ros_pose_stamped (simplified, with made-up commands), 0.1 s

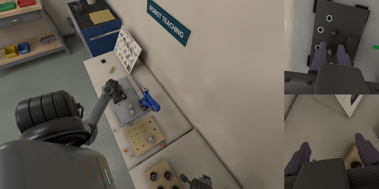R 395 -228 974, 33 -38 -86, -77 -64 0, 94. L 227 605 816, 1 26 -97, 100 2 1, 24. Base. Head 61 61. Camera 191 57 1693, 23 42 -88, 88 -48 0
right_pose: {position: {x: 0.3952, y: -0.2280, z: 0.9736}, orientation: {x: 0.874, y: -0.409, z: 0.237, w: 0.108}}
right_gripper: {position: 0.0940}
left_pose: {position: {x: 0.2272, y: 0.6052, z: 0.8165}, orientation: {x: -0.695, y: -0.707, z: -0.095, w: 0.087}}
left_gripper: {position: 0.0235}
base: {forward: 0.0000, left: 0.0000, turn_left: 0.000}
head: {pan: 1.069, tilt: 1.070}

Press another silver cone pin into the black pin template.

left_pose: {position: {x: 0.2176, y: 0.5852, z: 0.8432}, orientation: {x: -0.680, y: -0.722, z: -0.089, w: 0.088}}
base: {forward: 0.0000, left: 0.0001, turn_left: 0.000}
head: {pan: 1.067, tilt: 1.070}
